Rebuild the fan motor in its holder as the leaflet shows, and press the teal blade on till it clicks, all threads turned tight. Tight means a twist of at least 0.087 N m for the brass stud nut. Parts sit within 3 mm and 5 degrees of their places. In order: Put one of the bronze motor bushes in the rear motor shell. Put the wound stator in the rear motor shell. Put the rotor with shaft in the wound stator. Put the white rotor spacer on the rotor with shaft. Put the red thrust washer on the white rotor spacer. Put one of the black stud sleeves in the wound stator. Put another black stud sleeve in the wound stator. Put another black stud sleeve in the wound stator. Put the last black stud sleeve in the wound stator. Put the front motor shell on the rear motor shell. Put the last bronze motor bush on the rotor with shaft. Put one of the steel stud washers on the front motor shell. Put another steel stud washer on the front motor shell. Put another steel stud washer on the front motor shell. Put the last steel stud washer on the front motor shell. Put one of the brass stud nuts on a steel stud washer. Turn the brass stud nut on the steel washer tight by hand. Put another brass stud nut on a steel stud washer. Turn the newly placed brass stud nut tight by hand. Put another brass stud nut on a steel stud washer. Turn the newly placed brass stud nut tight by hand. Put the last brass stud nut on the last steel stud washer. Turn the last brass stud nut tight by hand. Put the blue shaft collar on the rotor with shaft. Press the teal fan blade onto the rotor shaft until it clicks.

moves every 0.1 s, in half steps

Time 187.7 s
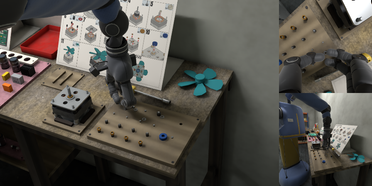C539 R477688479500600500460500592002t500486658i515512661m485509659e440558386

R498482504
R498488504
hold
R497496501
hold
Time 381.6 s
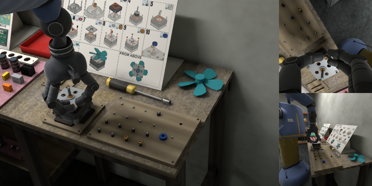C539 R443678465500600500414500449008t500484659i515513659m485516661e431547367

R502498505500404500500m500499499
R502496508500406500500
R501498507500406500500t500505500i500496501m500495500e496484511
R502498505500414500500m500495500
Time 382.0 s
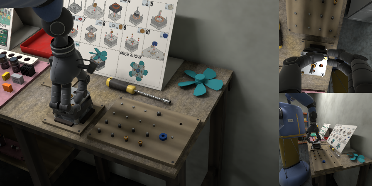C539 R444678465500600500468500405005t500486659i515513660m485514660e429543370

R499496506500428500500t500505500i500495500m500495500
Rt500499500i500495500m500494500
R497498501500504500500t500501498i500499499m500498499e501502494
R496498498500548500500t500504496i500498498m500496497e502510488
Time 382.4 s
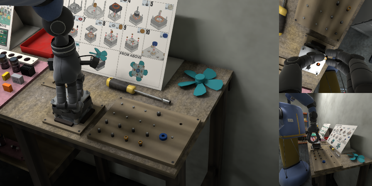C539 R444678466500600500483500401001t500486659i515508660m485511661e429541371

R495498497500580500500t500508495i500497497m500495496
R495498497500594500500t500506497e506524481
R493498496499598497500t500506497m500493496
R492498498499598497500
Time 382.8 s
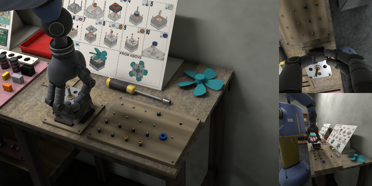C539 R444678464500600500424500435000t500489658i515506658m485513661e430545368

R491498500500596500500t500506497i500498499m500491495e507524488
R492498502500596500500i500498500e506520489
R492498502498596499500
R491498504498596499500
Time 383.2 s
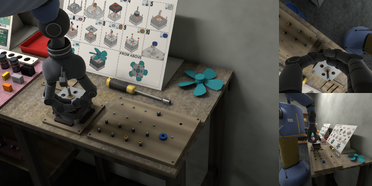C539 R442678464500600500400500500000t500489658i515504658m485513661e431549365

R493498505500594500500e507522492
R494498506500586500500e506516494
R496498507500574500500t500504498m500492496e505516498
Rt500501499m500497499
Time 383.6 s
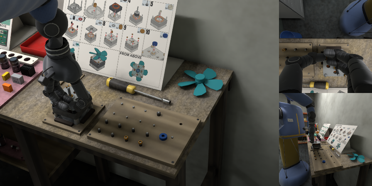C539 R441678464500600500416500555000t500489658i515504658m485514661e432552364

R502498505500498500500t500499500i500501500m500501500
R504498505500454500500t500497500i500502500m500502500
R505498503500420500500t500496500i500504500m500504500
R505498503500406500500t500496500i500506500e495484504
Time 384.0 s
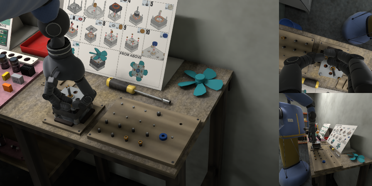C539 R442678464500600500404500527001t500487658i515506658m485515661e432551365

R504498502500404500500i500507501m500501499
R504496502500406500500i500506502m500499499e494482506
R504496502500404500500i500505502
R503498504502404501500e494484506
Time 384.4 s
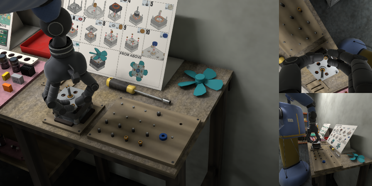C539 R443678465500600500414500448008t500484658i515514659m485516661e431547367

R502498505502404501500
R503496506501406498500
R502498508500408500500t500504500i500496500m500495499e497484514
R501498507500414500500t500505500
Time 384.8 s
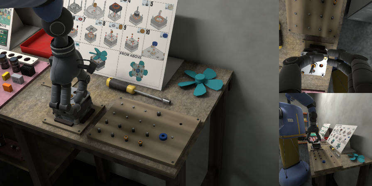C539 R444678465500600500460500408008t500485658i515514660m485515660e430543370

R499496506500428500500t500505500i500496500m500495499
Rt500504500i500496500m500499500
R497498501500504500500t500499500i500496501m500500499
R496498498500546500500t500502498i500499499m500497498e502512488
